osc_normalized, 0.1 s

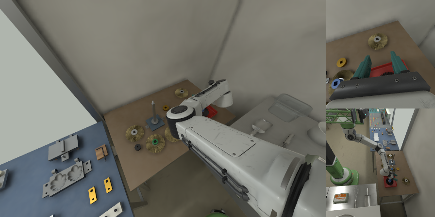R 872 -348 115, 81 -10 -57, -13 -99 0, 56. Base. Head -31 50. Camera 508 155 648, 55 -33 -77, -52 -86 0

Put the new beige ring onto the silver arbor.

[0.119, -0.006, 0.064, 0.000, 0.000, 0.000, -0.20, 0.000, 0.000, 0.000, 0.000, 0.000]
